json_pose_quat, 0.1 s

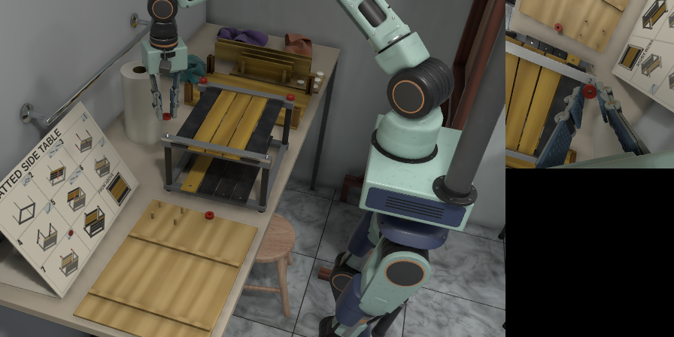R 609 -1 264, 0 0 -100, 78 63 0, 23. Camera 135 1094 1049, 17 -76 -63, -96 -27 7
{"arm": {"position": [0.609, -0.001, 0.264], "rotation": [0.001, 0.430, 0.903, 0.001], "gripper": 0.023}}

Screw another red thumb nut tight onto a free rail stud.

{"arm": {"position": [0.609, -0.001, 0.249], "rotation": [0.001, 0.431, 0.902, 0.001], "gripper": 0.018}}
